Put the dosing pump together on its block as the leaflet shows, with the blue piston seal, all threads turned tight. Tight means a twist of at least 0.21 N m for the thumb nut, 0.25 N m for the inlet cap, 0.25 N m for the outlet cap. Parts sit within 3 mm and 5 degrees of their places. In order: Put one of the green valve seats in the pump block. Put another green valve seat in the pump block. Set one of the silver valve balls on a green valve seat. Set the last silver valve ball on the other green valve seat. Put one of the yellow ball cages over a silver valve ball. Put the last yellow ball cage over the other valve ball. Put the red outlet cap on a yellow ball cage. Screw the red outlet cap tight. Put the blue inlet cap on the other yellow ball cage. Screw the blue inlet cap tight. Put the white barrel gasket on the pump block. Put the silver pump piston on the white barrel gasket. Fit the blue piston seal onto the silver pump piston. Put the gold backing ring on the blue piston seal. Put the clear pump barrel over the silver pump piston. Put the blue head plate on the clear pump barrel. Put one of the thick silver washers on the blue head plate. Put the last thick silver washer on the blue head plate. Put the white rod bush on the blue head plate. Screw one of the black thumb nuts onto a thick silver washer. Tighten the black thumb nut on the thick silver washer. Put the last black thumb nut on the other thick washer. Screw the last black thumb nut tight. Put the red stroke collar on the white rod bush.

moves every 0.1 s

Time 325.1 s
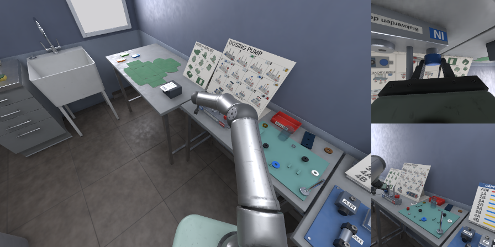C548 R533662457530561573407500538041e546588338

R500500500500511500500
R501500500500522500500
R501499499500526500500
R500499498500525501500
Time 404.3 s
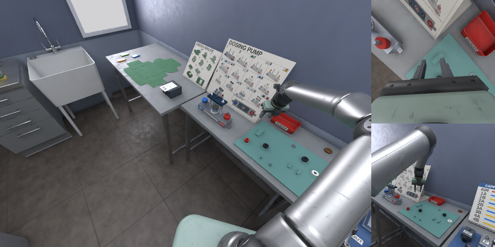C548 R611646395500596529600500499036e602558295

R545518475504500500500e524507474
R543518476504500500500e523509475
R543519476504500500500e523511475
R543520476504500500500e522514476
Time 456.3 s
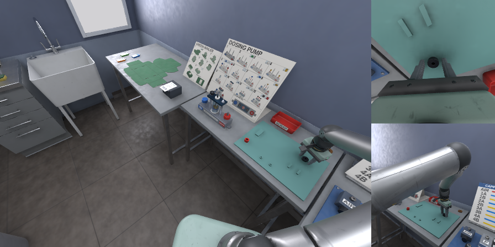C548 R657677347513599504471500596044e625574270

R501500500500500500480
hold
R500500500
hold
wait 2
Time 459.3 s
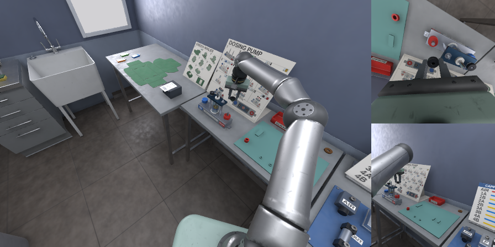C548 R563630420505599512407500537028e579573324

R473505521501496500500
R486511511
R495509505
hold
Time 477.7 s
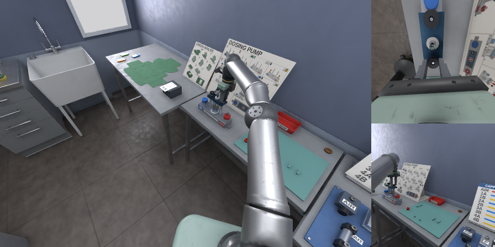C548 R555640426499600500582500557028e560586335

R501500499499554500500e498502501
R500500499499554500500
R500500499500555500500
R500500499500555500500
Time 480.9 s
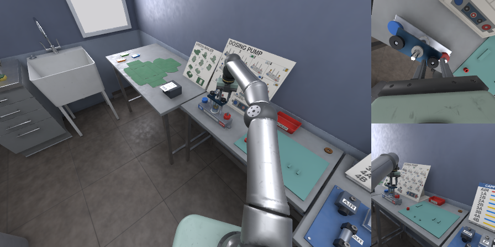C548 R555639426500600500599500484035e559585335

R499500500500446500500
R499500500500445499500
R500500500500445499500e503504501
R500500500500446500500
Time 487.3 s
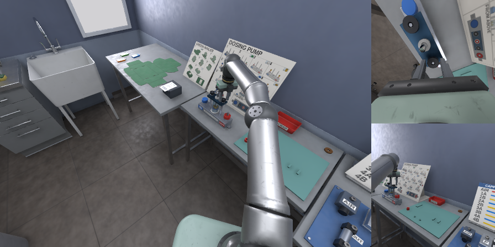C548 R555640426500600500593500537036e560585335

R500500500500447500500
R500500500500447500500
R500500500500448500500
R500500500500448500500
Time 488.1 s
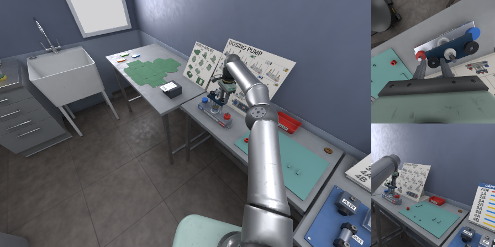C548 R555640425500600500468500595036e562587335

R499500501500447500500
R500500501500447500500
R500500500500448500500
R500500499500451500500
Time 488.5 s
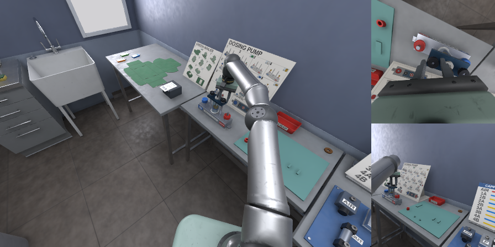C548 R555640426500600500406500533036e561588336

R500500500500470500500
R500500500500490500500
hold
hold
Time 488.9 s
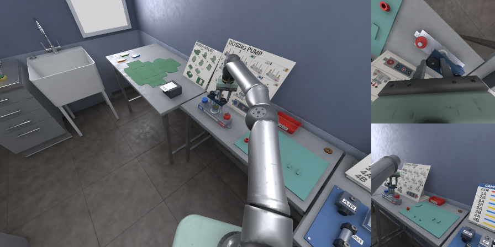C548 R555640426500600500401500516036e562588336

R500500500500524500464e501503501
R500500500500547500500
R500501500500554500500
R500500500500554500500
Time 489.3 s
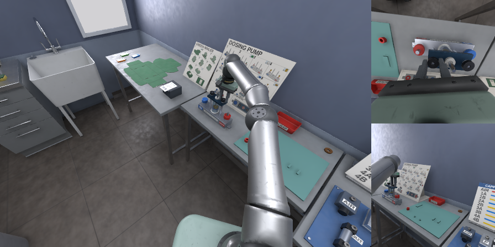C548 R555640426500600500432500574029e562588336

R500500500500554500500
R501500500500554500500
R501500500500554500500
R501500500500554500500
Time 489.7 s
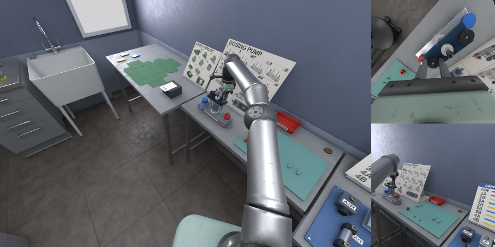C548 R555640426500600500509500600029e560587336

R501500500500555500500e502499498
R501500500500554500500
R501500499500554500500
R501500499500555500500
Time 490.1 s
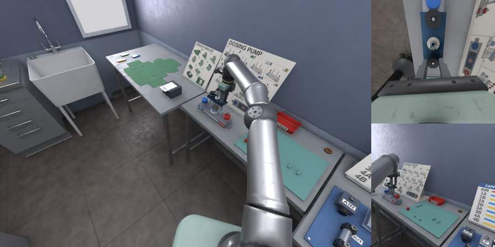C548 R555640426500600500580500560029e560587335

R501500499500554500500
R500500499500554500500e501500500
R500500499500554500500
R500500499500554500500
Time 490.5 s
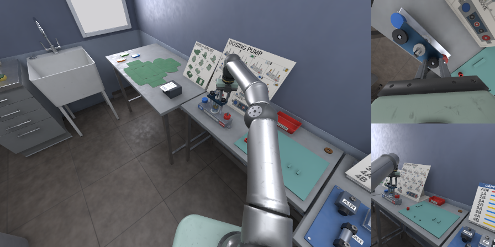C548 R555640426500600500598500481029e560586335

R500500499500554500500
R500500499499555500500
R500500499499555500500
R500500500500555500500
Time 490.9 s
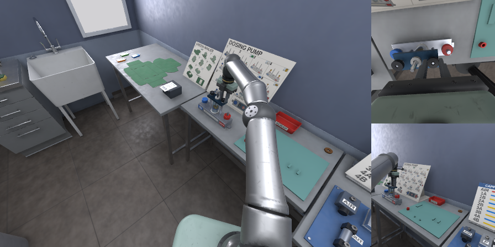C548 R555640426500600500552500415028e558585335

R500500500500555500500
R500500500500555500500e501499500
R501500500500556500500
R501500500500556500500
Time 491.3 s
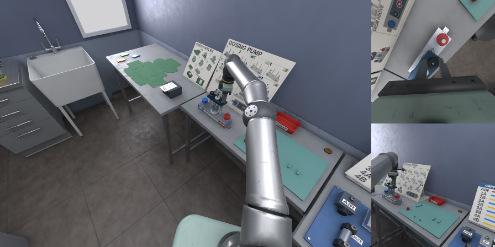C548 R555640426500600500473500404029e558584335

R499500500500556500500
R499500500500552500500
R500500500500532500500
R500500500500512500500
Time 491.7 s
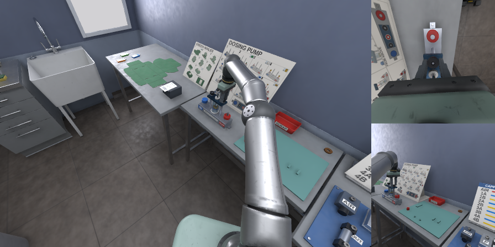C548 R555640426500600500425500434029e557583335

hold
hold
R500500500500501500510
R500500500500501500508
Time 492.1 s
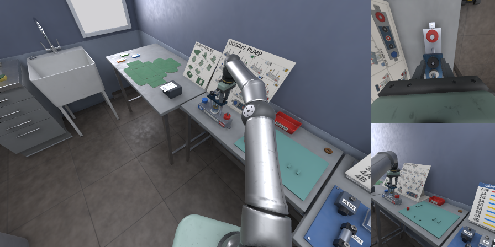C548 R555640426500600500423500436038e557583335

hold
hold
hold
hold
R500493500
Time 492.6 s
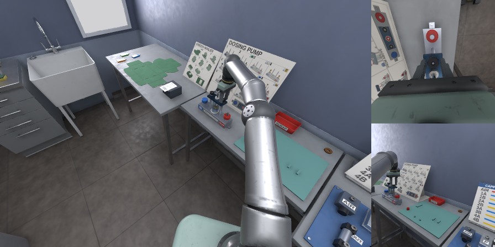C548 R555640426500600500423500436036e557583335

R501486499
R505482493500499500500
R510485486499496499500
R519497474498489497500e529469480
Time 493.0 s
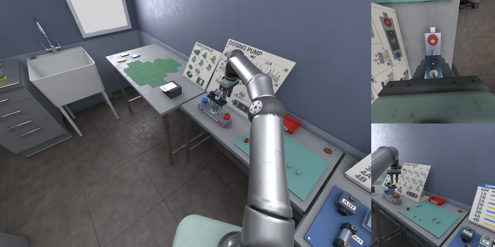C548 R557634423500600500425500434036e560577332

R526512464496481496500e537467473
R530520459496475495500
R529525458496471494503
R528529459496469493500
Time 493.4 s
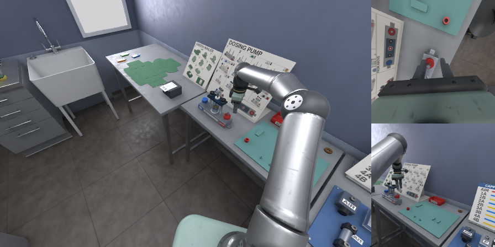C548 R571643403511599496459501409040e574562320

R529531460496468492500
R527533461497469492500e520485477
R525534463498471493500e519488479
R524536466499475494500e515492483
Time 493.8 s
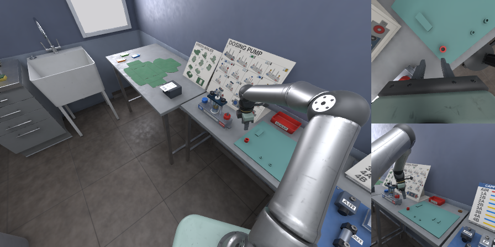C548 R583658386524597501504500400039e583555310

R520536470500481495500e512496488
R513532480500489497500e509503496
R506525491
R502514498
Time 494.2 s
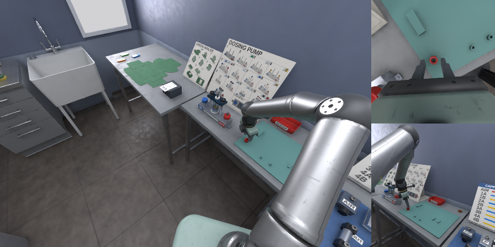C548 R588670379527596505518500402039e587556308

R500505499
hold
hold
hold
R500506500
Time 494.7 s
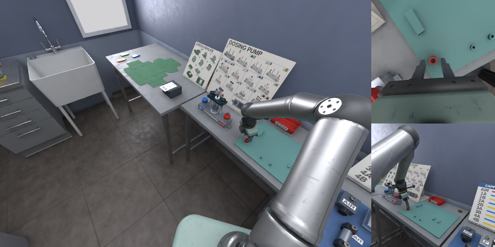C548 R588671379527596505518500402039e587556308

R500512500
R500512500
R500509500
R500506500
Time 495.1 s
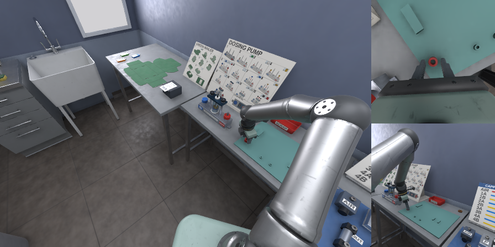C548 R588676379527596505518500402039e587559310

R500504500
hold
hold
R500500500500500500480
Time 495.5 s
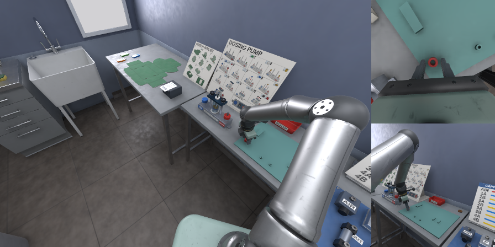C548 R588677379527596505518500402039e587559311

hold
hold
hold
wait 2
R500493500
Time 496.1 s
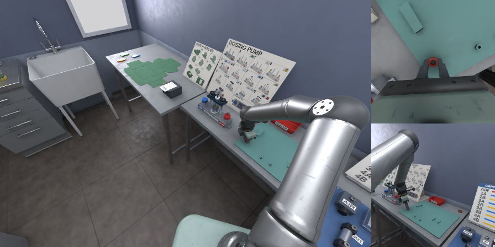C548 R588677379527596504518500402024e587559311

R500484501
R496473506500497500500e499488491
R491464513500493500500e498487491
R484460523500485500500e495489494
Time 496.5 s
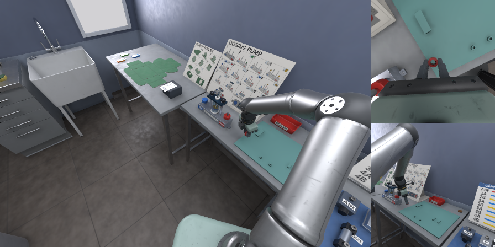C548 R586664383526596507526500403024e586555307

R478461530500478500500e494495498
R474462535500473500500e496499502
R473464537500470500500e497503505
R473466538500468500500e498507508
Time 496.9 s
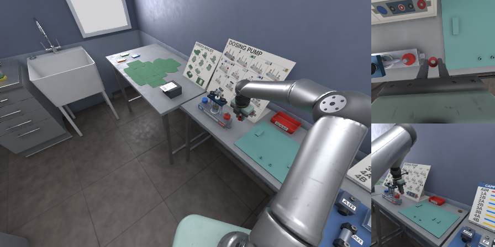C548 R574647399521596517564500423024e584554308

R472467539501467500500e498511511
R471468539501467500500
R471470540500467500500
R471472541500469500500
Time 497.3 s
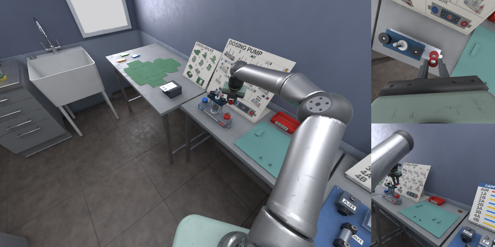C548 R563634414511596525591500459024e582560315

R471475541501472500500
R471478539501476499500
R475486535501482499500
R483499525501491500500
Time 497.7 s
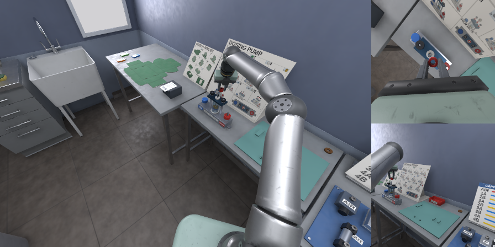C548 R550625432501596527600500496024e570571327

R491509514
R497508505
R499504501500500500500
hold
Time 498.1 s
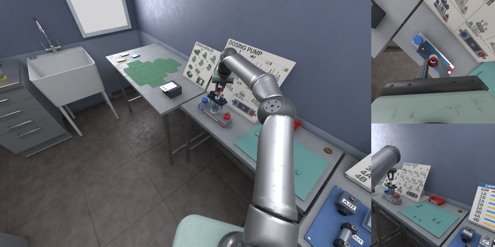C548 R548628435501596528600500496024e566575330

hold
hold
R500502500
R501504500
R501506500
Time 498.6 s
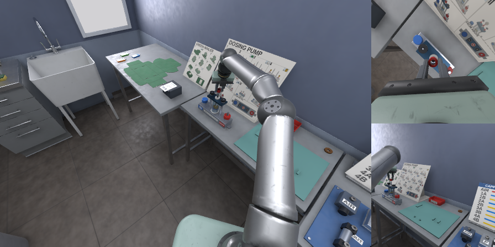C548 R548629435501596527600500496024e566575330

R500505500
R500504500
R500504500
Re503504501
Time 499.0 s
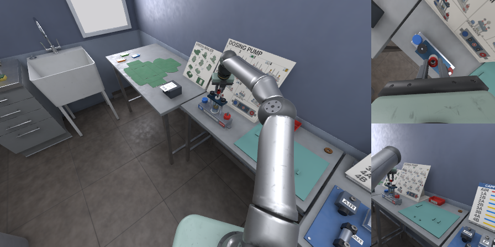C548 R548631435501596528600500496024e567576330

hold
hold
hold
R500505500
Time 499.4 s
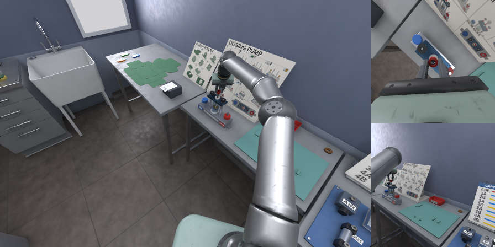C548 R548631435501596528600500496024e567577330

R500510500
R501514500
R501515500
R500512500
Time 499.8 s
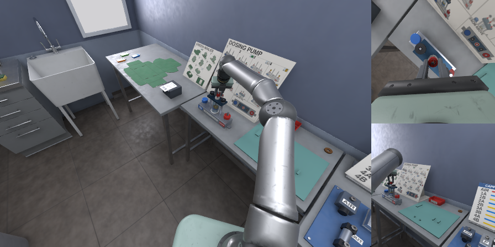C548 R548637435501596528600500496024e568578331

R500507500
R500503500
R500502500500500500510
R500501500500500500507
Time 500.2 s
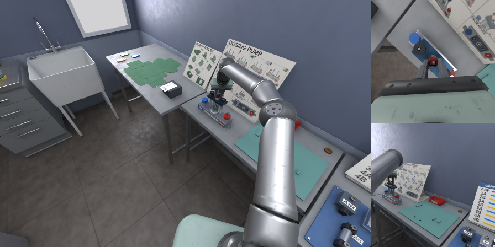C548 R548639435501596527600500496032e569579331

hold
hold
hold
hold
R499495500
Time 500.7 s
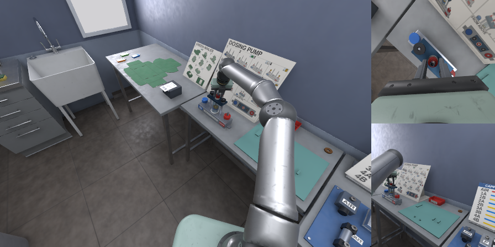C548 R548639435501596527600500496031e569579331

R499488500
R500477500
R501467498
R500460491
